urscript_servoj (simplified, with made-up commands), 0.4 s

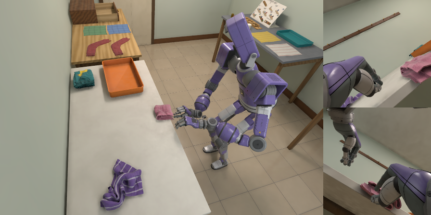R joints 35 16 -48 80 -129 -61 139, 515 -43 -20, 99 11 -13, 13 1 99, 4, tips 15 33 125, 15 61 126, 6 43 74, -10 40 66. L joints 44 41 -44 115 -46 -33 83, 558 97 42, 75 -22 -62, -59 18 -79, 0, tips 14 -43 123, 22 -51 126, 4 -50 125, -13 -51 122. Torso joints 347. Base. Camera 940 838 1034, -23 -66 -71, -96 28 5
right: servoj([0.6186, 0.2742, -0.8364, 1.3880, -2.2442, -1.0632, 2.4250])
right: rq_move(244)
right: set_thumb([0.015, 0.033, 0.125])
right: set_index([0.015, 0.061, 0.126])
right: set_middle([0.006, 0.043, 0.074])
right: set_ring([-0.010, 0.040, 0.066])
left: servoj([0.7666, 0.7094, -0.7735, 2.0147, -0.8115, -0.5813, 1.4453])
left: rq_move(255)
left: set_thumb([0.014, -0.043, 0.123])
left: set_index([0.022, -0.051, 0.126])
left: set_middle([0.004, -0.050, 0.125])
left: set_ring([-0.013, -0.051, 0.122])
set_torso([0.347])
set_base([0.000, 0.000, 0.0000])

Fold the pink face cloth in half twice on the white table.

right: servoj([0.6404, 0.2599, -0.8296, 1.3658, -2.2319, -1.0491, 2.4206])
right: rq_move(242)
left: set_thumb([0.014, -0.044, 0.123])
left: set_index([0.022, -0.049, 0.125])
left: set_middle([0.004, -0.049, 0.125])
